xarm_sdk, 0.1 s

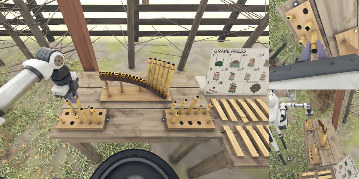R 605 280 160, 1 0 -100, 99 -16 1, 17. Base. Head 0 49. Camera 248 0 631, 66 0 -75, 0 -100 0
arm.set_servo_cartesian([604.7, 280.2, 159.8, 179.4, -0.1, 80.5])
arm.set_gripper_position(135)
base.move(0.0, 0.0, 0.0)
head.move(-0.1, 48.8)

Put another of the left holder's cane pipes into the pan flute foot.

arm.set_servo_cartesian([604.7, 280.2, 160.8, 179.4, -0.1, 80.5])
arm.set_gripper_position(0)
